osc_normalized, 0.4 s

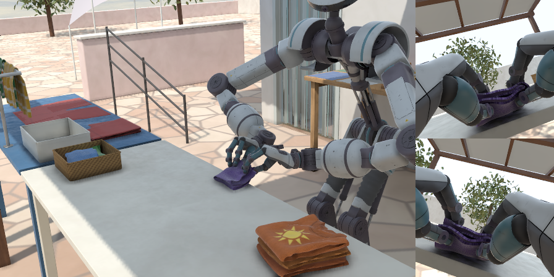R 609 -35 54, 75 40 -52, 57 0 82, 5, tips 21 39 154, 29 64 155, 4 64 155. L 603 42 53, 75 -39 -53, -58 1 -82, 5, tips 23 -42 153, 32 -68 155, 6 -67 155. Base. Camera 1618 1519 747, -47 -83 -30, -86 51 -5

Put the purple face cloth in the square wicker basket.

[0.154, -0.003, 0.338, -0.002, 0.149, 0.000, 1.00, 0.000, 0.000, 0.000, 0.000, 0.000, 0.000, 0.000, 0.000, 0.000, 0.162, 0.002, 0.341, -0.004, 0.150, 0.003, 1.00, 0.000, 0.000, 0.000, 0.000, 0.000, 0.000, 0.000, 0.000, 0.000, 0.000, 0.000, 0.000]
